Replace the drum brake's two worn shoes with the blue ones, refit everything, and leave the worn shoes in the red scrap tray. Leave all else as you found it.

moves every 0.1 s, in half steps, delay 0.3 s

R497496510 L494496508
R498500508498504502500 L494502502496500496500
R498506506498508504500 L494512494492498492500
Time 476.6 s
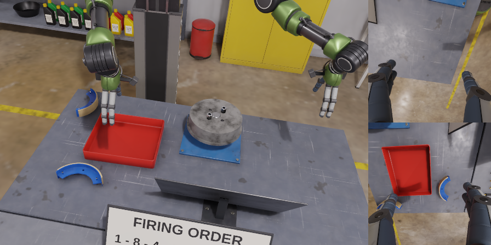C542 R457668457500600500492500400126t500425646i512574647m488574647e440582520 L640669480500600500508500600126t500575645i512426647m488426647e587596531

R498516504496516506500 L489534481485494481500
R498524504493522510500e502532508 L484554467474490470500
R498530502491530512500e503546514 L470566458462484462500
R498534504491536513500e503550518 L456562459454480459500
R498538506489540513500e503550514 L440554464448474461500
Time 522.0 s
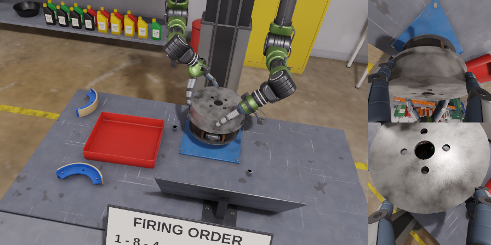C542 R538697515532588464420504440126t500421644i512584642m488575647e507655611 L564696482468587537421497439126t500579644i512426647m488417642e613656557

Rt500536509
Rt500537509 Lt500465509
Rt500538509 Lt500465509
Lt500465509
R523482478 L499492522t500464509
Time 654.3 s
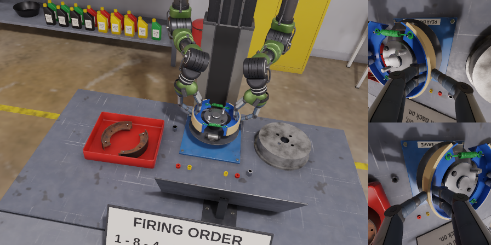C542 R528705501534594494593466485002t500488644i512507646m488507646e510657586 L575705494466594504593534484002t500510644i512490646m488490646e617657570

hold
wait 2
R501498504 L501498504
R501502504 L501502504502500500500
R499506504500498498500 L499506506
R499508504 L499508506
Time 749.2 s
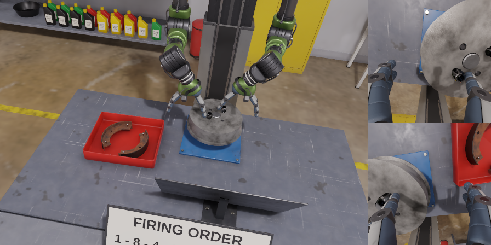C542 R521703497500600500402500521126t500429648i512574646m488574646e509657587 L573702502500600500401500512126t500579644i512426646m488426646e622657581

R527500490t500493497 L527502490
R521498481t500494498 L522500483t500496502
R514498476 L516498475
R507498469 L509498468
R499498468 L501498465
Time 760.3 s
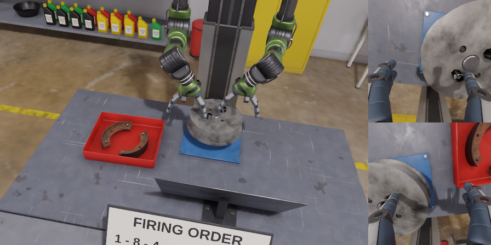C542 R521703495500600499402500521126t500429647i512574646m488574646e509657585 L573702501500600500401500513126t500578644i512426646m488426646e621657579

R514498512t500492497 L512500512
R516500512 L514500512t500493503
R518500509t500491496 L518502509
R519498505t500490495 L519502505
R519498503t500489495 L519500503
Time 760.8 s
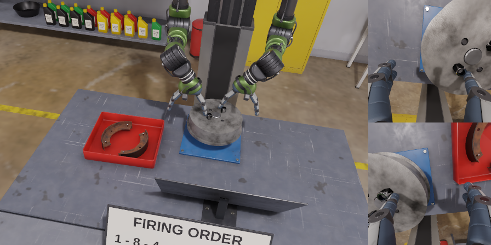C542 R522703499500600500402500520126t500428647i512574646m488574646e509657588 L574702504500600501401500513126t500577645i512426646m488426646e622657582

R518498501 L516500502t500495502
L512500500
Rt500492496
Rt500497499
Rt500501500 Lt500501500
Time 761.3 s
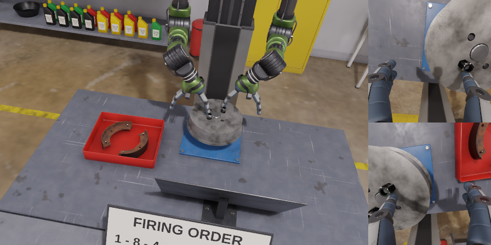C542 R524703501500600500402500519126t500424645i512574646m488574646e509657590 L577702506500600501401500514126t500573646i512426646m488426646e623657584

Rt500503501 Lt500502499
Rt500505502 Lt500504499
Rt500505502 Lt500505498
Rt500505503 Lt500506498
Rt500506503 Lt500506497
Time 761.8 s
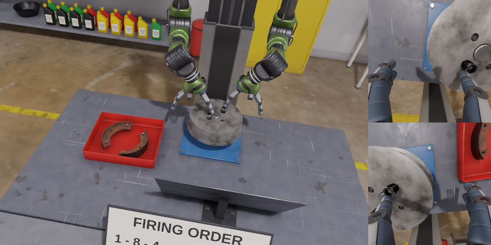C542 R526703500500600500402500519126t500418642i512574646m488574646e510657590 L578702506500600501401500514126t500570648i512426646m488426646e623657584

Rt500506503 Lt500506497
Lt500506497
Rt500505502
Rt500505502
R498498500 L498496500
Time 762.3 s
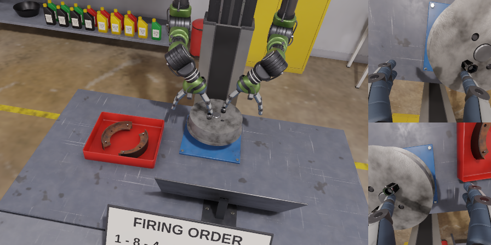C542 R526703500500600500402500519126t500422644i512574646m488574646e509657590 L578702506500600501401500514126t500573647i512426646m488426646e623657584

R501484504 L500484502
R503468508 L503470506
R510456502t500501500 L509454503500498500500
R518456497500502500500t500502499i500496500m500496500 L517448495t500496500i500504500m500504500
R531466489t500509499i500488500m500487500 L533454481500494500500t500486501i500512500m500513500
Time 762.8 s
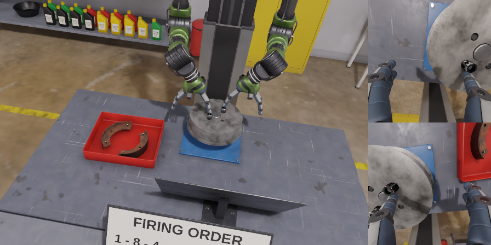C542 R526702501500600500402500519126t500427646i512574646m488574646e509657590 L578702506500600501401500514126t500576645i512426646m488426646e623657584

R540482484500504500500t500510499i500488500m500488500 L548466468500494500500t500486501i500512500m500513500
R545492479500504500500t500510499i500489500m500488500 L555478463500492500500t500487501i500511500m500512500
R547498477500504500500t500510499i500489500m500488500 L551484466500494500500t500488500i500511500m500512500
R547498477500504500500t500511500i500488500m500488500 L535490476t500488500i500511500m500512500
R547500479500504498500t500512500i500489500m500488500 L517494489500498498500t500489500i500511500m500512500
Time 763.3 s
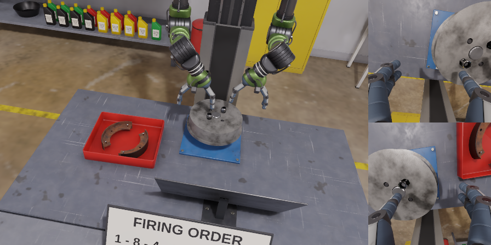C542 R530695499500600500402500520110t500436646i512564647m488563647e509657587 L583693503500600500401500511112t500566645i512437647m488438647e621657582

R543504479500504498500t500512500i500488500m500488500 Lt500488500i500511500m500512500
R538514482t500511500i500488500m500488500 Lt500488500i500512500m500512500
R524524488500502500500t500512500i500488500m500488500 Lt500489500i500512500m500512500
R513532494t500512500i500488500m500488500 Lt500488500i500512500m500512500
R504536499t500512500i500488500m500488500 Lt500488500i500512500m500512500
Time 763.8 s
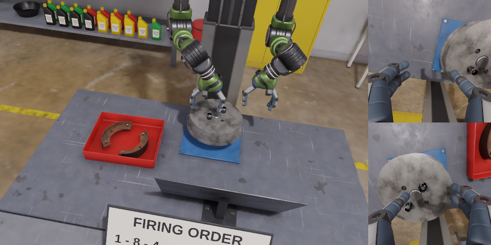C542 R540695494500600500403500523077t500453646i512547647m488546647e511657582 L590691498500600501400500508078t500549646i512453647m488455647e620657579

R500536502t500512500i500488500m500488500 Lt500488500i500512500m500512500
R501526504t500504499i500497499m500497499 Lt500496499i500503499m500503499
Rt500515495i500489497m500489497 Lt500485496i500512497m500511497
Rt500502500i500498500m500499500 Lt500497500i500502500m500501500
Rt500511497i500491498m500491498 Lt500487496i500511498m500510498
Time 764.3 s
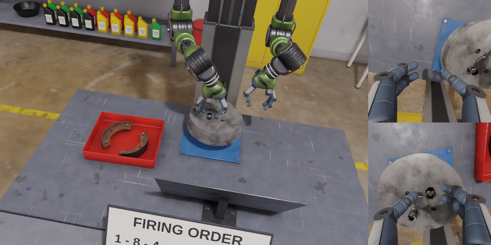C542 R543700492500600500403500524045t500469646i512531647m488530647e511657580 L590691498500600500400500508045t500532646i512469647m488471647e620657579

Rt500498502i500500501m500501501 Lt500502501i500500501m500498501
Rt500501502i500497501m500497501 Lt500493498i500505499m500505499
Rt500500502i500498501 L500498502t500506503i500497502m500496502
Rt500503501i500497501m500497501 Li500497501
Rt500505500i500496500m500496500 Li500497501
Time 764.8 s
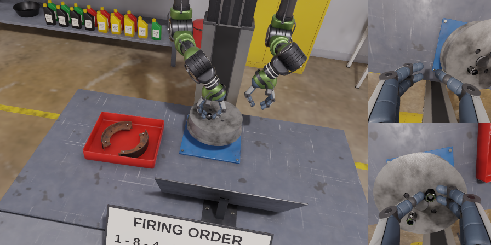C542 R543703492500600500403500524022t500481643i512521645m488520645e511657581 L590691498500600500400500508021t500518643i512480645m488481645e620657579

Rt500505500i500496500m500495500
Rt500505500i500495500m500495500
Rt500499500i500495500m500495500
Rt500499499i500495500m500500499
Ri500495500m500500499
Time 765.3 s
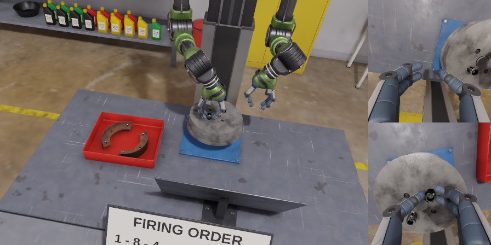C542 R543703492500600500403500524017t500483646i512518646m488517646e511657581 L590691498500600500400500508030t500524646i512477647m488477647e620657579

Rt500512496i500494498m500492497
Rt500524489i500486493m500482493
Rt500527486i500483491m500480491
Rt500528485i500482491m500478490
Rt500530483i500484492m500474488
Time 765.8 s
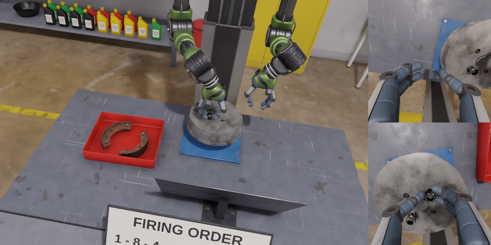C542 R543703492500600500403500524013t500483645i512512647m488515646e511657581 L590690498500600500400500508030t500524646i512477647m488477647e620657579

Rt500532480i500482491m500471486
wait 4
L496500503
hold
hold
L499498504
hold
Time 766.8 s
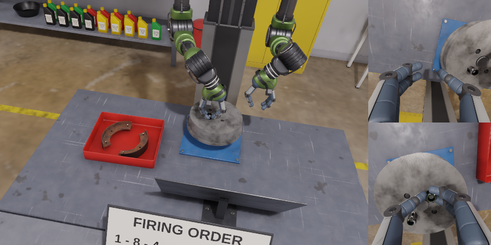C542 R544703492500600500403500524007t500487644i512507644m488514646e511657581 L590691498500600501400500508030t500524646i512477647m488477647e620657579

hold
R496498503500518500500i500484492m500471485
R496498503500534500500
R496498503498544500500
R496496503498548500500
R497498505498548500500i500494497m500468483
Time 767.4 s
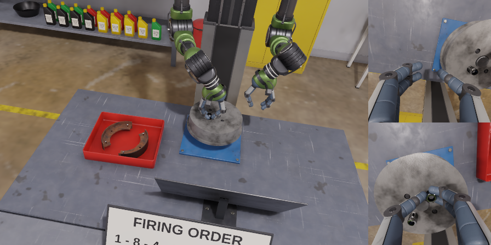C542 R544703492500600500404500529006t500487644i512506644m488514646e511657581 L590691498500600500400500508030t500524646i512477647m488477647e620657579

R497498507500550498500i500501501m500466481
R497498507500550498500t500529482i500504503m500465481
R497500507500550498500
R497500509500550500500
R497500509498546500500m500463479
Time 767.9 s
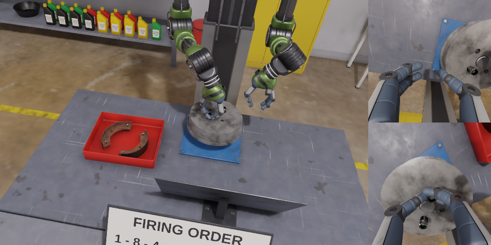C542 R543703491500600500420500559000t500490643i512496639m488516647e510657585 L590691498500600501400500508030t500524646i512477647m488477647e620657579

R499500508498534500500i500506503
hold
hold
hold
hold
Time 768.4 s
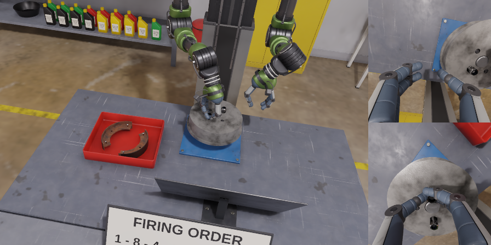C542 R543703491500600499441500581000t500490643i512496640m488517647e510657588 L590691498500600501400500508030t500524646i512477647m488477647e620657579

R500498502500500500500i500506504m500462478
hold
hold
hold
R500498502500500500500t500527483i500503501m500461477
hold
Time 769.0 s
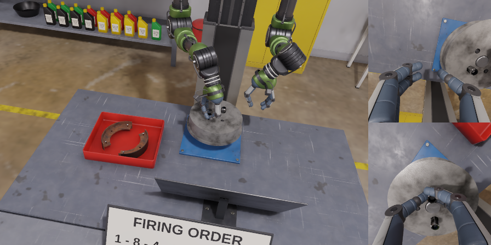C542 R543703491500600500442500582000t500490643i512498641m488517647e510657588 L590691498500600500400500508030t500524646i512477647m488477647e620657579

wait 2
Rt500520489i500502501m500471485
Rt500506497i500501500m500491497
Rt500499500m500501500
Rt500498500i500503500m500501500
Rt500497500i500504501m500502500
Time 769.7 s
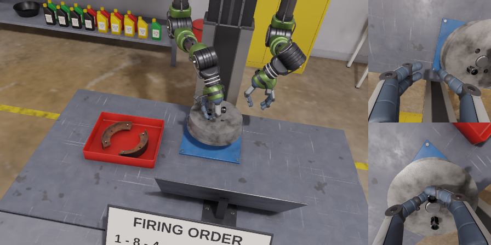C542 R543703491499600500442499581001t500490643i512499642m488518647e510657588 L590691498500600500400500508030t500524646i512477647m488477647e620657579

Rt500496500i500507501m500503499
Rt500492501i500518504m500504499
Rt500493502i500522505m500502500
Rt500495502i500522504m500499500
Ri500513502m500497500
R500500502500494500500t500498501i500501501
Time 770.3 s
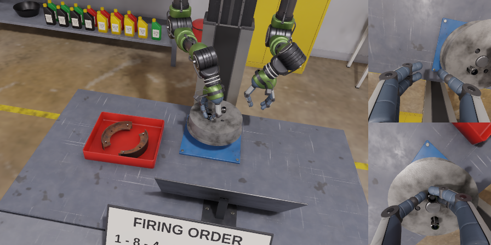C542 R543703491499600500442500582017t500483644i512510644m488523647e510657588 L590691498500600500400500508030t500524646i512477647m488477647e620657579

R501500506500470498500i500496500
R501500508500442498500i500495500
R501500508500422498500
R503498504498414500500
R504498501500412500500
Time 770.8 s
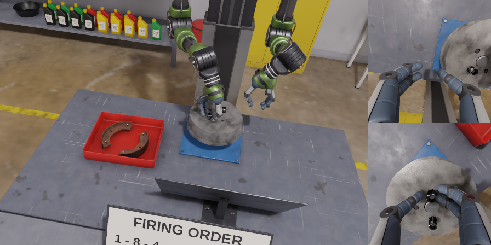C542 R543703491500600500435500576026t500479646i512523647m488521647e510657588 L590691498500600500400500508030t500524646i512477647m488477647e620657579

R504498501500412500500
R502498502500412498500
R502498502500420498500t500505500i500495500m500495500
R502498502500444498500
Rt500505500i500495500m500495500
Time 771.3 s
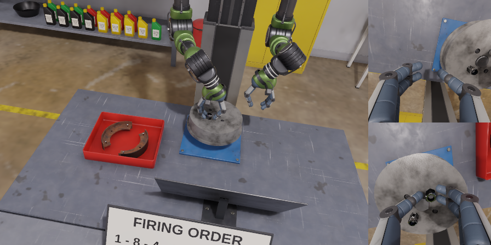C542 R544703492500600500404500529025t500479646i512521647m488521647e511657582 L590691498500600500400500508030t500524646i512477647m488477647e620657579

Rt500505500i500495500m500499500
Rt500505500i500495500
Rt500505500i500495500
Rt500500499i500495500
Rt500508497i500494498m500493498
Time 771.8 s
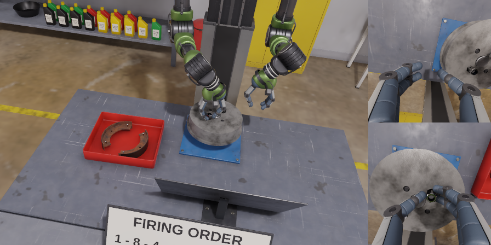C542 R544703492501600500400501491014t500485646i512514647m488517647e512656576 L589691498500600500400500508030t500524646i512477647m488477647e620657579

Rt500521489i500485492m500482492
Rt500532481i500476487m500473487
Rt500533478i500475486m500471486
Rt500532479i500479488
Ri500497500m500468484
Rt500529482i500495498m500469485
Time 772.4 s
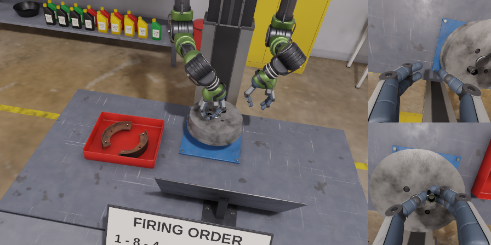C542 R544703492501600500400501492007t500489644i512508645m488516646e512656575 L590691498500600501400500508030t500524646i512477647m488477647e620657579

R494498503500500500500i500494496m500468484
hold
hold
R494498503500510500500
R494498503500524500500
R494498501500536500500
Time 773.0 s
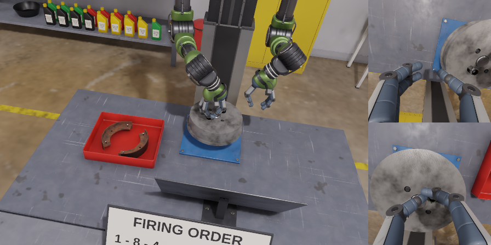C542 R545703492500600500400500491000t500491644i512493638m488518647e512656575 L590691498500600501400500508030t500524646i512477647m488477647e620657579

R494498501500542500500
R494498503498546498500
R494498503498546498500
R494498503498546498500
R494498503500546500500
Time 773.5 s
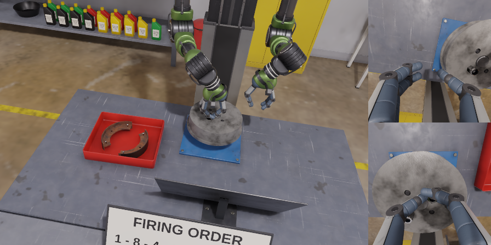C542 R544703492500600500400500508000t500491644i512493638m488518647e512657577 L590691498500600501400500508030t500524646i512477647m488477647e620657579

R494498503500540500500
R494498503500532500500
R498498502500500500500t500528482i500496497m500467483
hold
hold
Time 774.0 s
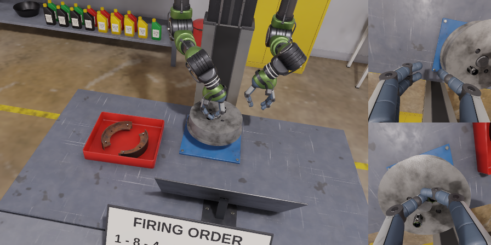C542 R544703491500600500408500540000t500491644i512492637m488519647e511657582 L590691498500600501400500508030t500524646i512477647m488477647e620657579

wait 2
Rt500526485m500467484
Rt500513494i500498499m500483494
Rt500499500i500501500m500500501
Rt500499500i500502500m500501500
Rt500498500i500503501m500502500
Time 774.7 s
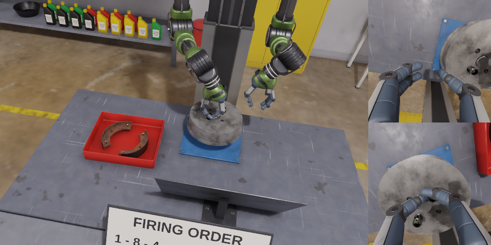C542 R544703491500600500407500538000t500491643i512493637m488519647e511657582 L590691498500600500400500508030t500524646i512477647m488477647e620657579

Rt500497500i500505501m500503499
Rt500492501i500518505m500507499
Rt500490501i500522507m500505499
Ri500526509m500501500
Rt500495501i500524508m500496500
Ri500517505
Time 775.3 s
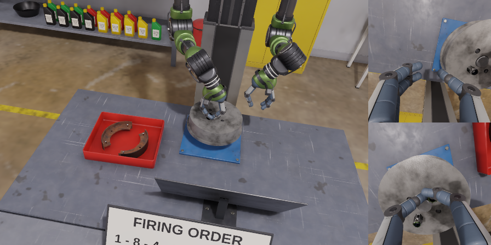C542 R544703491500600500408500538003t500488644i512494637m488522647e511657582 L590691498500600500400500508030t500524646i512477647m488477647e620657579

R500486502i500505501
R500464502t500498500m500500499
R495438505t500490500i500506499m500509500
R483420511498502500500t500482500i500515500m500517500
R463404520496502501500t500476500i500523500m500524500
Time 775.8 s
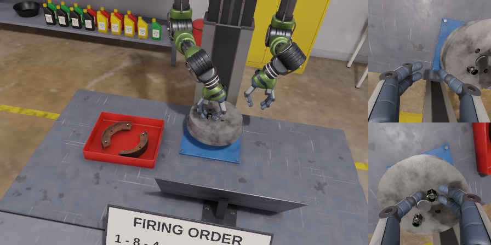C542 R544703491500600500408500538029t500478645i512526648m488522647e511657582 L590691498500600500400500508030t500524646i512477647m488477647e620657579

R438396534494504501500t500477500i500522500m500523500
R412410548494506501500 L485500506
R388442560492508501500 L461502510
R373472566490508502500 L429506515
R365490571490510502500 L402510519
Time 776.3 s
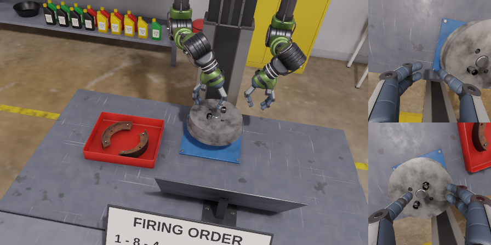C542 R540688493500600498408501539067t500457646i512542647m488541647e510657583 L590691498500600501400500508030t500524646i512477647m488477647e620657579

R363498572488510504500i500501500 L384512522
R363500572488510504500 L378512523
R365502571488510504500 L392516521
R371502568490508502500 L416524517
R388502560492508503500 L447530512
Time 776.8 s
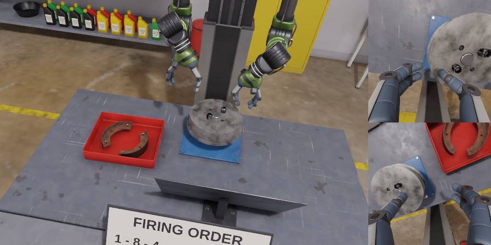C542 R512678507499600490411504545089t500446646i512552647m488552647e511657598 L575692501501600501400501508030t500524646i512477647m488477647e621657578

R412500548494506503500 L475534506
R442500531496504503500 L492534503
R470500517 L501534504t500498500i500501500m500501500
L503526504t500494500i500505500m500506500
R499500504 L502516502
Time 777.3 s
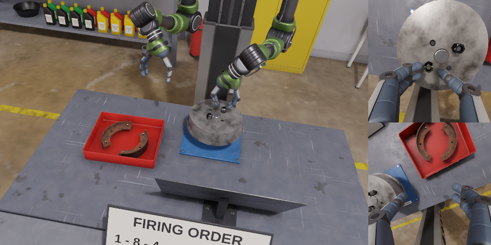C542 R487678520498598483414507550089t500446646i512553647m488552647e520656603 L558698504501600500400501508030t500524646i512477647m488477647e620657574

Lt500494500i500505500m500506500
Lt500494500i500505500m500506500
Lt500494500i500505500m500501500
L500498502t500494500i500505500m500500499
Lt500494500i500501500
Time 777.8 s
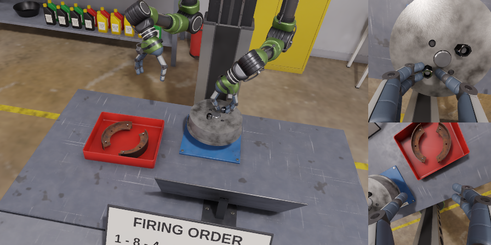C542 R483678522497598482414507551089t500446646i512553647m488552647e521656602 L558703504500600501400500508021t500519646i512481647m488482647e620657575

Lt500492496i500506497m500510497
Lt500480489i500516493m500520493
Lt500476485i500521490m500525490
Lm500523490
Lt500476486m500523490
Li500519491
